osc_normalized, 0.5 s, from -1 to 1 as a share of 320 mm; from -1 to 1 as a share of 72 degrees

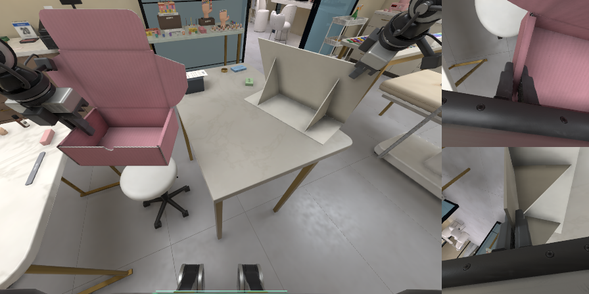R 581 -400 241, 54 -17 -82, -56 66 -50, 3. L 419 360 158, 20 0 -98, 0 -100 0, 9. Base. Head 0 49. Camera 118 0 434, 66 0 -75, 0 -100 0

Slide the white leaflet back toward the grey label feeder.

[-0.076, 0.189, 0.002, 0.006, 0.002, -0.094, 0.94, 0.000, 0.000, 0.000, 0.000, 0.000, 0.000, 0.99, 0.000, 0.000, 0.000, 0.000, 0.000]
